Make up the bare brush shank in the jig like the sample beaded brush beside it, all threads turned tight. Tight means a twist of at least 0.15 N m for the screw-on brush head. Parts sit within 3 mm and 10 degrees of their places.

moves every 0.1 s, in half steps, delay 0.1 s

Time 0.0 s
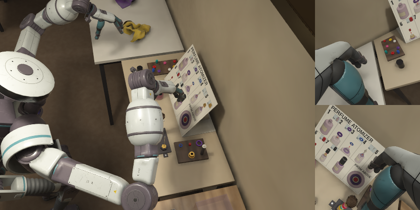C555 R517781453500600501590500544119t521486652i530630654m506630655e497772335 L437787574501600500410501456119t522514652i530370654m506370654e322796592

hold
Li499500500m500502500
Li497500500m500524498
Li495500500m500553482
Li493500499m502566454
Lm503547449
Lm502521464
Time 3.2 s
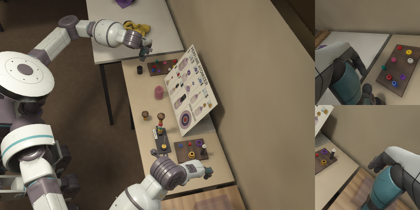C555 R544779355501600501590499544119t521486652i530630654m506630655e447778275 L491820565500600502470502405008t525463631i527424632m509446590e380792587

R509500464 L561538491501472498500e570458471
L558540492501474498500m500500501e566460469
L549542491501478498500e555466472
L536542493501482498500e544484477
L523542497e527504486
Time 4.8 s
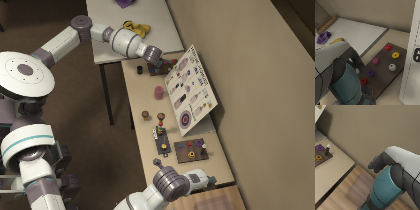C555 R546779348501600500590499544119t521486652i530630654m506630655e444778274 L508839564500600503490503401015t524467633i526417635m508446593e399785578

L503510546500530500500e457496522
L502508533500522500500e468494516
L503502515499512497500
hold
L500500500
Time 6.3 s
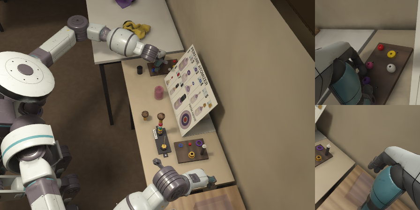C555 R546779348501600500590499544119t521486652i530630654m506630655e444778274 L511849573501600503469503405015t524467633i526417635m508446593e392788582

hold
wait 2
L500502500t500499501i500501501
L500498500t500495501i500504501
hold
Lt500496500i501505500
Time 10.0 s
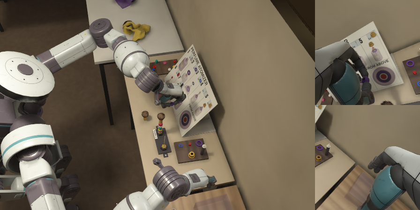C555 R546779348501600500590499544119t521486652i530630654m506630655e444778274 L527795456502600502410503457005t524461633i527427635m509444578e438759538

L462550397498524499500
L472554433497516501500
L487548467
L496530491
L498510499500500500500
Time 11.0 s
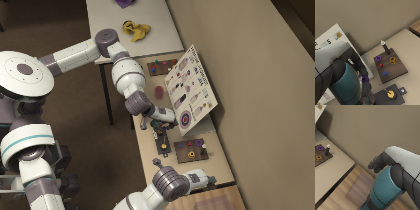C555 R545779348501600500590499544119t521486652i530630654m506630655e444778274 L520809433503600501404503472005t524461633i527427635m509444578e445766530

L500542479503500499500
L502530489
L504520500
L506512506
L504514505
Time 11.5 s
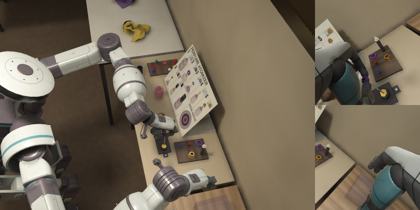C555 R546779348501600500590499544119t521486652i530630654m506630655e444778274 L521818429503600503404504472005t524461633i527427635m509444578e447770526

L501512503
L498516499
L498524499e501504498
L498540499
L498560499
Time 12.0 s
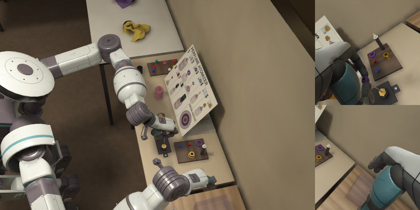C555 R545779348501600500590499544119t521486652i530630654m506630655e444778274 L521823430503600503404504472005t524461633i527427635m509444578e447772527

L498576499t502494498i501505498
L500572500t500498499i500502499e502536501
L500554500t500501500i500499500
L498528499
Lt500501500
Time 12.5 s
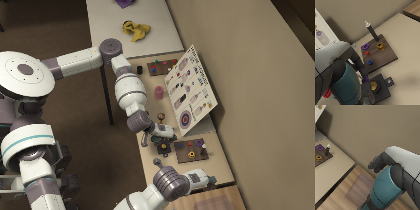C555 R546779348501600500590499544119t521486652i530630654m506630655e444778274 L521838430503600503404504472006t524462633i527426635m509444578e447780527

Lt500501500i500499500
Lt500503500i499497500
Lt500506500i499491499m500501504
Lm500502508
Lt500502500i499495500m500502509
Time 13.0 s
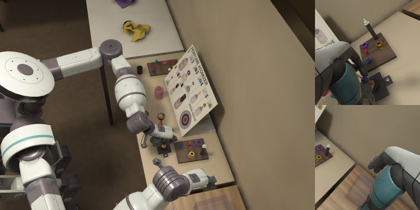C555 R546779348501600500590499544119t521486652i530630654m506630655e444778274 L521840429503600503404504472012t523465633i526421635m509444579e447781527

Lt501500500m500501509
Lm500500506
L502486501m500499504
L502466501
L500432500e499460497
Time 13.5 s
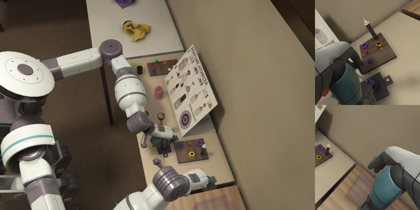C555 R546779348501600500590499544119t521486652i530630654m506630655e444778274 L521839429503600503404504472016t524467633i525416635m509446591e447781527

L498402499m500500501e498442496
L486380504e492436507
L466378510500502500500e485434514
L439394525500504500500e472440537
L415410539500506500500
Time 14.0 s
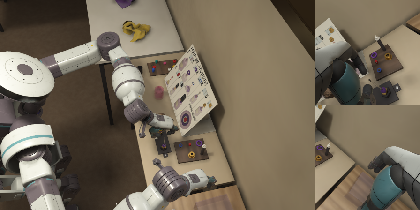C555 R545779348501600500590499544119t521486652i530630654m506630655e444778274 L518815430504600502404504472016t524467633i525416635m509446593e446768529

L418436570501506503500
L439452601501506503500e432484594
Re502500501 L469474625498506503500e419502608
L491488636e414512605
L506502642499504502500e413530598
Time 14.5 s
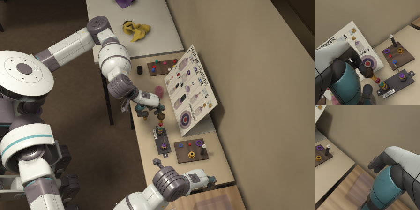C555 R545778348501600501590499544119t521486652i530630654m506630655e444777273 L502798450505600502403505478016t524467633i525416635m509446593e430760549

L514496640500504500500e414524584
L513502637501506503500e413524579
L513502637499506502500e414522568
L515500638500504500500e415526564
L515500638500504500500e417522556
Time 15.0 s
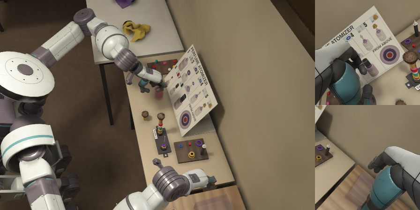C555 R545779348501600500590499544119t521486652i530630654m506630655e444778274 L504798486503600502402504482016t524467633i525416635m509446593e408767571

L515502638500504500500e422520547
L515500638500504500500e425520542
L514500635498504499500e434520534
L514502635500506500500e439520529
L519508636500506500500e450518522
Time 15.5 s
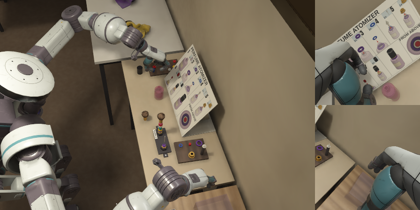C555 R545779348501600500590499544119t521486652i530630654m506630655e444778274 L507798521503600501401503486016t524467633i525416635m509446593e389772583

L524518634500504500500e463520516
L534536626501504498500e475524511
L544554616501506498500e493530505
L556572599501506498500e514536496
L566586582500504500500e529540489
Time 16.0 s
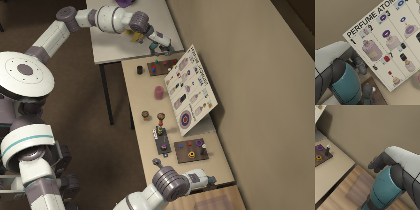C555 R545779348501600500590499544119t521486652i530630654m506630655e444779274 L514804554503600500400503491016t524467633i525416635m509446593e381778587

L569598568500504500500e540540484
L570606559501504498500e544546479
L561604547501504498500e543544478
L548600532501504498500e534544481
L531584518e521538487
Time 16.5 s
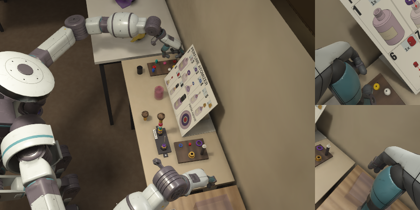C555 R546779348501600500590499544119t521486652i530630654m506630655e444778274 L531829572503600499400503496016t524467633i525416635m509446593e391789582

L517564507e507532492
L507536500e502516497
L501516498
hold
hold
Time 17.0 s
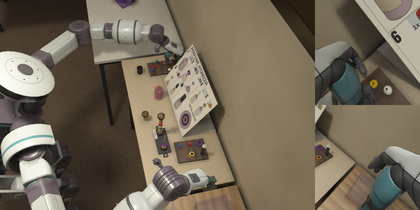C555 R546779348501600500590499544119t521486652i530630654m506630655e444778274 L535843575503600500400503497016t524467633i525416635m509446593e394795580

L500514493
L500528488t500499500i500502500
L500536488t500495500i501505500
L500534496
L500522500i501505500
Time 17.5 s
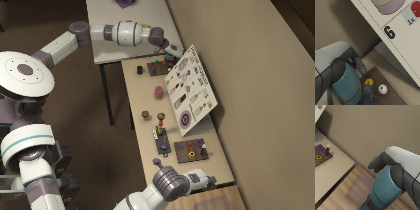C555 R545779348501600500590499544119t521486652i530630654m506630655e444778274 L535846574503600500400503496015t524467633i526417635m509446593e394797580

L500508500501500498500i501505500
hold
Lt500498500i500504500
Li500499500
Lt500501500i500501500
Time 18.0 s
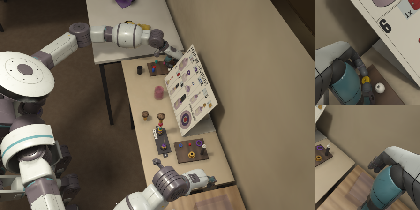C555 R545779348501600500590499544119t521486652i530630654m506630655e444778274 L535850573504600500400504496006t524462633i527424635m509446593e394798580

Lt500499499i500503499m500500497
Lm500501496
L500500500t500497499i500504499
L499482502m500500496
L497458498m500500496
L484426488500498500500i501504499m500500496e487464511
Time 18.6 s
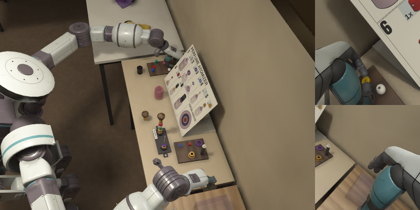C555 R546779348501600500590499544119t521486652i530630654m506630655e444778274 L535848574504600500400504496005t524462633i527426635m509446587e394798580

L468404475m500500496e477452517
L452388463500496500500t501496499m500500496e465448521
L441384454499496502500m500499497e457450522
L436384447499494502500e458450520
L436386440499494502500e463450516
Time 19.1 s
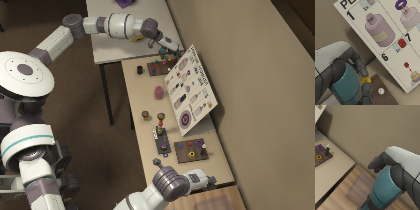C555 R545779348501600500590499544119t521486652i530630654m506630655e444778274 L525822565504600501400504493005t524461633i527426636m509446582e386787584

L439396426499494502500e473454510
L445406408499496502500e486460504
L454430388499496502500e507464495
L464452371499494502500e522468490
L473476359499494502500e541472482
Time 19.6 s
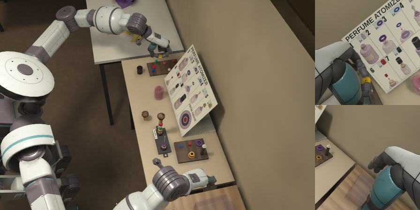C555 R545778348501600500590499544119t521486652i530630654m506630655e444778274 L510799543505600501401505488005t524461633i527426636m509445581e381776586

L481490357499494502500e552482477
L484498357499496502500e564482470
L484502357501496503500e572482463
L485500358501496503500e579478456
L486500356499496502500e582478450
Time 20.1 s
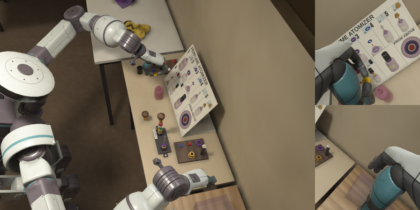C555 R546778348501600500590499544119t521486652i530630654m506630655e444778274 L506797506504600501401504483005t524461633i527426636m509445581e394771580

L486500356499494502500e587476442
L486500356e589476434
L485500358500496500500e590474425
L485500358500496500500e590474416
L490502358500494500500e591476407
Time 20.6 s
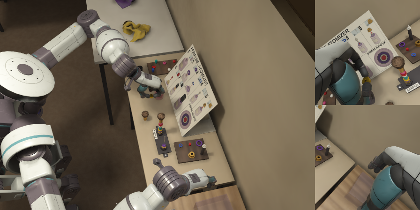C555 R546779348501600500590499544119t521486652i530630654m506630655e444778274 L502797469504600501402504479005t524461633i527426636m509445581e416765565

L501506358e590478397
L524516366500496500500e586488391
L550530381500494500500e580500389
L580544414500494500500e565512404
L595554448498494499500e547528430
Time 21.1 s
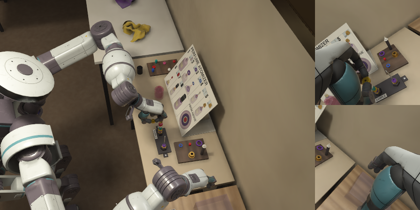C555 R545779348501600500590499544119t521486652i530630654m506630655e444778274 L508801435503600502403503474005t524461633i527426636m509445581e439761538

Re500498500 L573552478e527530460
L538548494
L512526503
hold
L502500501501500498500
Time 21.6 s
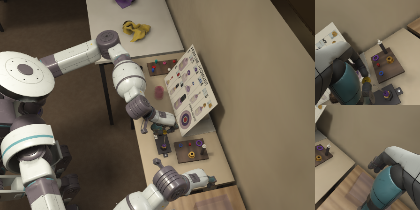C555 R545779348501600500590499544119t521486652i530630654m506630655e444778274 L521812430503600501404503472005t524461633i527426636m509445581e446767528

hold
L500502500
L498512499499500497500
L499522495
L500528493499500495500
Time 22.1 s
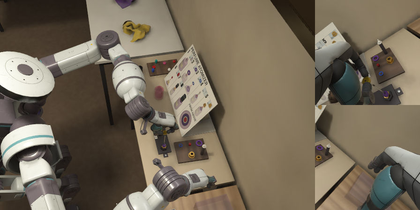C555 R545779348501600500590499544119t521486652i530630654m506630655e444778274 L521813430504600501404505472005t524461633i527426636m509445581e446767528

L500526493
L501522498
L505516503
L506514506
L506512506
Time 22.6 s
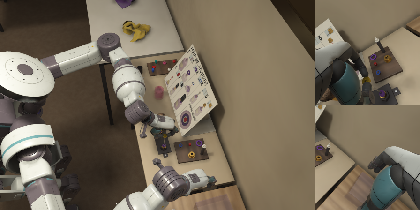C555 R545779348501600500590499544119t521486652i530630654m506630655e444778274 L521819430506600501404506472005t524461633i527426636m509445581e446771528

L501512503e498500503
L498514499
L497524498501500498500
L498542499
L500562500
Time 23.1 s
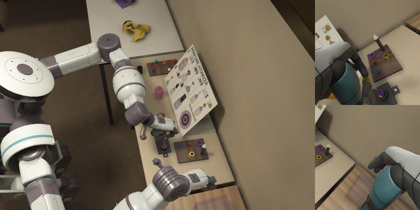C555 R545779348501600500590499544119t521486652i530630654m506630655e444778274 L521824430507600501404507472005t524461633i527426636m509445581e446773528

L500574500t500497499e502538501
L500570500t500499500i500501500e501532503
L500550500t500501500i500499500e501524498
L498528499
Lt500501500i500499500
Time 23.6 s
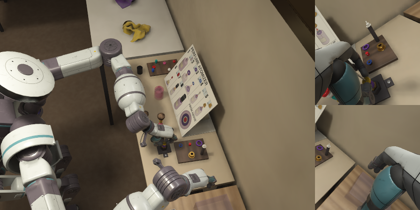C555 R546779348501600500590499544119t521486652i530630654m506630655e444778274 L522839430507600501404507472007t524462633i527425636m509445581e447781528

Lt500501500i500499500
Lt500503500i499497500
Lt500506500i499492500m500500503
Lt500505500i499493499m500500507
Lt500502500m500500508
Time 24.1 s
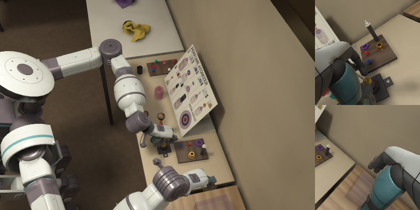C555 R546779348501600500590499544119t521486652i530630654m506630655e444778274 L521840430507600501404507472014t524467633i526419636m509445583e447782528

L500492500m500500507
L500476500m500500505
L500448500
L502414501e498448499
L505386503e497432498
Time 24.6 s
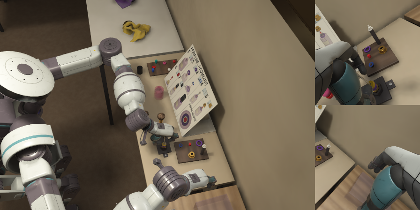C555 R546779348501600500590499544119t521486652i530630654m506630655e444778274 L521833430507600501404507472016t524467633i526417635m509446592e447780528

L515372506e495428497
L525376521e490440506
L537394552e483450518
L539418585499498502500e473466540
L524448613e456480567
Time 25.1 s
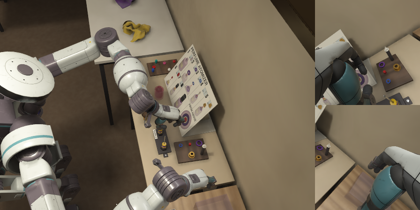C555 R546779348501600500590499544119t521486652i530630654m506630655e444778274 L527803437507600501404507472016t524467633i526417635m509446593e444764530

L504476629e444502588
L492488638500500500500e432504597
L487500638
L485502637
L485510634e424518583
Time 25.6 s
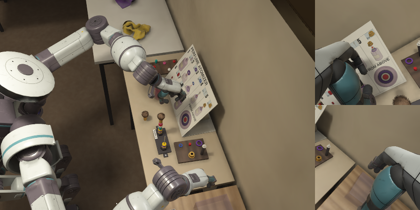C555 R545778348501600500590499544119t521486652i530630654m506630655e444778274 L527798470506600501404506471016t524467633i526417635m509446593e430763551

L482516635499498502500
L480520634
L477530632e419530569
L478534630e418524561
L476540629502498501500e420526555
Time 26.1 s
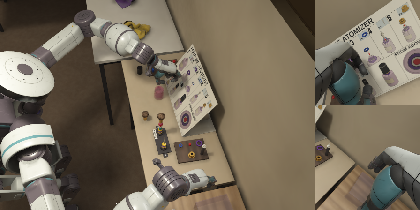C555 R546779348501600500590499544119t521486652i530630654m506630655e444778274 L522803505506600501405506471016t524467633i526417635m509446593e410770570

L474546626e420532551
L472548625e417532547
L474548626499500502500e421528540
L473546627e422528536
L474548626e427528530
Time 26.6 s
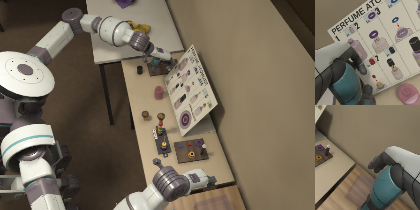C555 R545778348501600500590499544119t521486652i530630654m506630655e444778274 L515815537505600501405505470016t524467633i526417635m509446593e389777583

L474548626502498501500e429526526
L474548626e434522522
L474548626e439520518
L475550619e445520515
L478558603e457522510
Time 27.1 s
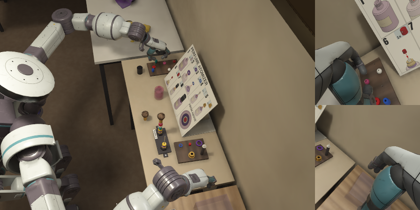C555 R546779348501600500590499544119t521486652i530630654m506630655e444778274 L509826567504600502405504469016t524467633i526417635m509446593e371783590

L484564576
L492556542
L496544514
L499522502
L500506500
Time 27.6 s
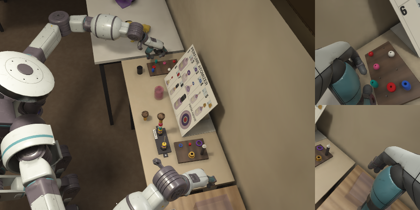C555 R546779348501600500590499544119t521486652i530630654m506630655e444778274 L505840584504600501405504469016t524467633i526417635m509446593e364789591

hold
hold
L503516495499500502500
L506530490t500498500i500501500
L505540491t500495500i500505500
L502536497
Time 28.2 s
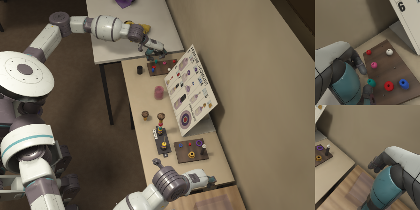C555 R545779348501600500590499544119t521486652i530630654m506630655e444778274 L505843583503600501405503469016t524467633i526417635m509446593e365790591

L500526500i501505500
Lt500498500i501505500
Li501505500
Lt500498500i500505500
Lt500497500i500505500
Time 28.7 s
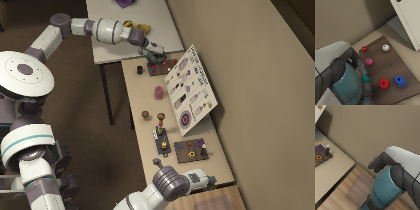C555 R545779348501600500590499544119t521486652i530630654m506630655e444778274 L506849582503600501405503469007t524462633i527424635m509446593e365793591

Lt500500499i500501499
Lt501496498i501504498m500500497
Lt501492496i501507496m500501496
L500496500t501491496e502492501
L500480500t501490496i502509496m500500496e499484502
